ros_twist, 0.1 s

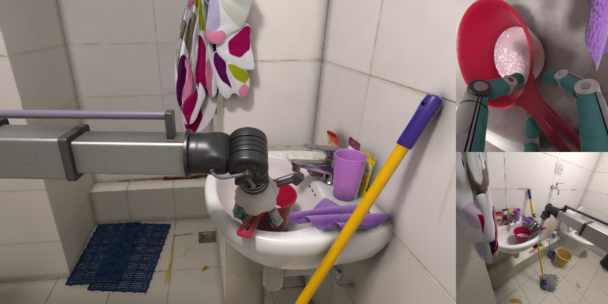R 619 -556 843, 50 18 -85, -80 -29 -53, 32, tips 0 -21 147, 22 13 146, -22 13 146. Camera 108 -881 1265, 70 59 -40, 64 -77 -1

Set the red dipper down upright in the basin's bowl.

twist: {linear: {x: 0.000, y: 0.000, z: 0.000}, angular: {x: 0.00, y: 0.00, z: 0.00}}
gripper: {position: 0.024}
thumb: {thumb_x: 0.000, thumb_y: 0.015, thumb_z: 0.000}
index: {index_x: -0.012, index_y: -0.007, index_z: 0.000}
middle: {middle_x: 0.011, middle_y: -0.006, middle_z: 0.000}
